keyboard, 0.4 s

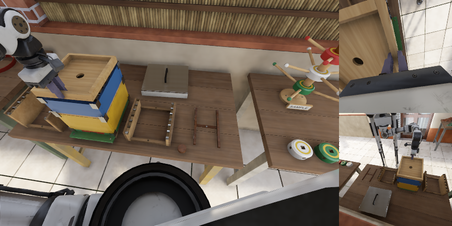R -380 393 368, 2 100 -4, -13 -4 -99, 14. Base. Head -15 54. Camera 709, 0 81 58, 100 0 0

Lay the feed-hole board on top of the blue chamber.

> d1 f9 w2 i1 x13
